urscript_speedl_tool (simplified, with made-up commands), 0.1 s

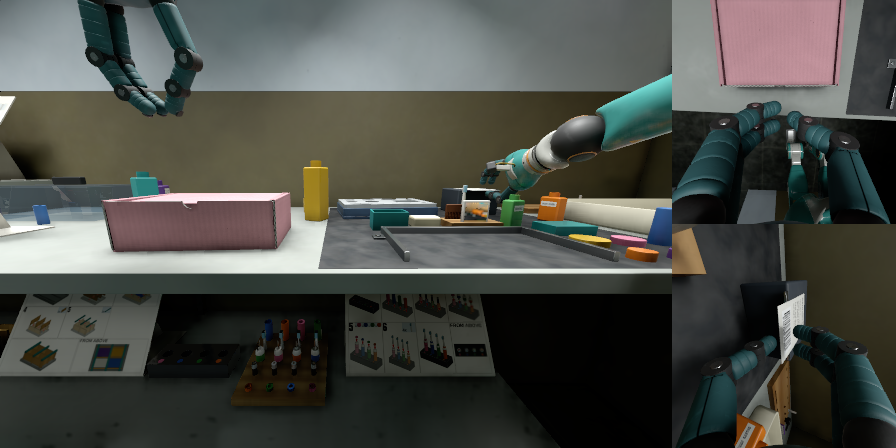R 419 26 620, 2 38 92, 0 -92 38, 18, tips 0 -17 144, 12 18 146, -12 18 146. L -204 -88 286, 0 97 26, 100 0 0, 6, tips 0 12 145, 12 -11 147, -12 -11 147. Base. Head 0 12. Camera 110, 0 20 98, 100 0 0

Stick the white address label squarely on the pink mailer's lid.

right: speedl(in_tool([0.000, -0.005, 0.041, 0.00, 0.00, 0.00]), a=5)
right: rq_move(228)
right: set_thumb([0.000, 0.010, 0.005])
right: set_index([0.000, -0.010, 0.008])
right: set_middle([0.000, 0.000, 0.000])
left: speedl(in_tool([0.000, 0.000, 0.000, 0.00, 0.00, 0.00]), a=5)
left: rq_move(241)
left: set_thumb([0.000, 0.000, 0.000])
left: set_index([0.000, 0.000, 0.000])
left: set_middle([0.000, 0.000, 0.000])
set_base([0.000, 0.000, 0.00])
set_head([0.00, 0.00])
